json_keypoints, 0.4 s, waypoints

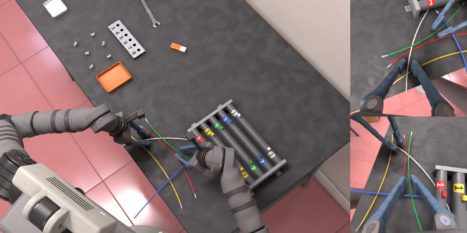R 442 14 18, 0 64 -76, 100 1 0, 12. L 412 157 20, 31 -33 -89, -72 -69 0, 16. Camera 39 -349 1539, 30 28 -91, 58 -81 -6
{"right": {"points": [442.3, -63.0, 110.1, 425.6, 14.3, 18.3, 457.9, 14.5, 18.4]}, "left": {"points": [374.6, 196.4, 127.1, 398.7, 144.8, 19.9, 425.0, 170.0, 19.9]}}

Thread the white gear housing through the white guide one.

{"right": {"points": [441.8, -62.8, 107.8, 431.8, 14.4, 15.9, 451.8, 14.4, 16.0]}, "left": {"points": [374.6, 196.4, 125.1, 404.5, 150.3, 17.9, 419.3, 164.5, 17.9]}}
